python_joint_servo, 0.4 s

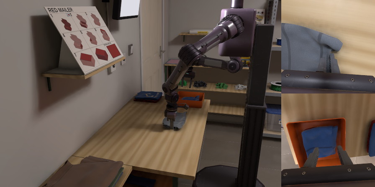R joints -12 -10 18 112 -63 -94 -48, 366 -227 927, 9 0 -100, 100 1 9, 50. L joints 59 46 -115 84 -37 -12 -51, 379 242 793, 1 -11 -99, -8 99 -11, 7. Torso joints 905. Base. Camera 88 1701 1512, 30 -90 -32, -95 -31 -2
right.servo_j([-0.217, -0.179, 0.321, 1.951, -1.108, -1.647, -0.829])
right.gripper.move(0.050)
left.servo_j([1.037, 0.801, -2.002, 1.472, -0.643, -0.203, -0.881])
left.gripper.move(0.007)
torso.move(0.905)
base.move(0.000, 0.000, 0.000)

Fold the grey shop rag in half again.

right.servo_j([-0.216, -0.181, 0.322, 1.951, -1.108, -1.649, -0.831])
left.servo_j([1.024, 0.812, -1.998, 1.462, -0.606, -0.162, -0.906])
left.gripper.move(0.002)
